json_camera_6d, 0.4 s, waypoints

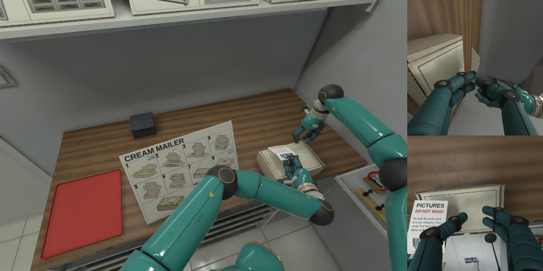R 425 18 792, 0 65 76, 97 -18 16, 26, tips 0 -22 146, 12 21 146, -12 21 147. L 338 96 725, 3 -53 85, -7 -85 -53, 0, tips 0 9 145, 12 -5 146, -12 -6 147. Base. Camera 1605, 1 -65 -76
{"right": {"position": [0.425, 0.018, 0.792], "rotation": [-0.245, -0.734, 0.633, 0.970, -0.184, 0.161], "gripper": 0.026, "thumb": [0.000, -0.022, 0.146], "index": [0.012, 0.021, 0.146], "middle": [-0.012, 0.021, 0.147]}, "left": {"position": [0.338, 0.096, 0.725], "rotation": [-0.997, 0.046, 0.061, -0.072, -0.847, -0.526], "gripper": 0.000, "thumb": [0.000, 0.009, 0.145], "index": [0.012, -0.005, 0.146], "middle": [-0.012, -0.006, 0.147]}, "base": [0.000, 0.000, 0.000]}

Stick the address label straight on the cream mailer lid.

{"right": {"position": [0.425, 0.018, 0.793], "rotation": [-0.245, -0.734, 0.634, 0.970, -0.183, 0.162], "gripper": 0.026, "thumb": [0.000, -0.022, 0.146], "index": [0.012, 0.021, 0.147], "middle": [-0.012, 0.021, 0.147]}, "left": {"position": [0.339, 0.096, 0.726], "rotation": [-0.997, 0.046, 0.060, -0.071, -0.848, -0.525], "gripper": 0.000, "thumb": [0.000, 0.004, 0.144], "index": [0.012, 0.000, 0.145], "middle": [-0.012, -0.001, 0.145]}, "base": [0.009, -0.058, 0.032]}
